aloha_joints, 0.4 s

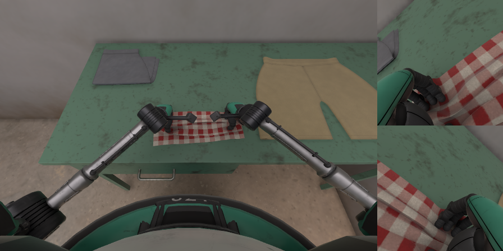R joints 12 39 -39 111 10 -66 47, 440 -160 815, -1 0 -100, 100 1 -1, 35, tips 16 25 123, 21 72 124, 4 77 124, -13 74 122, -28 76 109. L joints 13 24 -42 109 -1 -74 48, 429 78 815, -2 -1 -100, -100 -1 2, 36, tips 16 -25 123, 21 -74 125, 4 -79 124, -12 -76 122, -27 -77 109. Torso joints 330. Base. Head 0 56. Camera 90 0 1371, 52 0 -86, 0 -100 0
[0.220, 0.420, -0.734, 1.906, -0.020, -1.297, 0.846, 0.38, 0.016, -0.025, 0.123, 0.021, -0.074, 0.125, 0.004, -0.079, 0.124, -0.012, -0.076, 0.122, -0.027, -0.077, 0.109, 0.218, 0.677, -0.678, 1.944, 0.176, -1.155, 0.829, 0.36, 0.016, 0.025, 0.123, 0.021, 0.072, 0.124, 0.004, 0.077, 0.124, -0.013, 0.074, 0.122, -0.028, 0.076, 0.109, 0.330, 0.000, 0.000, 0.000, 0.000, 0.979]

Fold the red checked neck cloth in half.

[0.210, 0.423, -0.736, 1.913, -0.021, -1.304, 0.849, 0.39, 0.015, -0.021, 0.124, 0.021, -0.073, 0.125, 0.004, -0.075, 0.125, -0.012, -0.070, 0.122, -0.027, -0.071, 0.109, 0.208, 0.683, -0.678, 1.950, 0.180, -1.160, 0.830, 0.37, 0.015, 0.022, 0.124, 0.021, 0.071, 0.124, 0.004, 0.074, 0.125, -0.013, 0.068, 0.122, -0.028, 0.070, 0.109, 0.329, 0.000, 0.000, 0.000, -0.002, 0.976]
